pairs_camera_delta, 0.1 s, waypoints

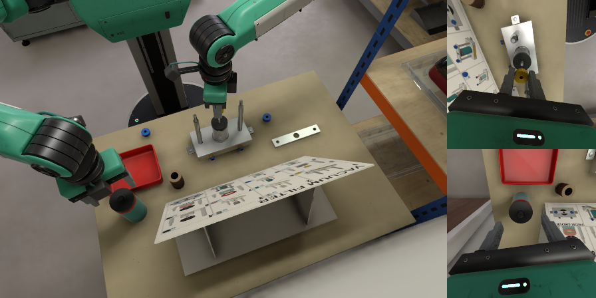R -241 92 601, 2 45 89, 87 -46 21, 74. L -13 -103 697, 3 46 89, 4 -89 46, 26. Base. Camera 745, -3 -45 -89

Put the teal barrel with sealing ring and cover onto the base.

R: position x=+1 y=+14 z=+27 rotation rx=-0.3 ry=+0.0 rz=+0.0 | L: position x=+1 y=+9 z=+18 rotation rx=-0.2 ry=-3.7 rz=-7.2 grip=-26 | base forward=+0 left=+0 turn_left=+0.0
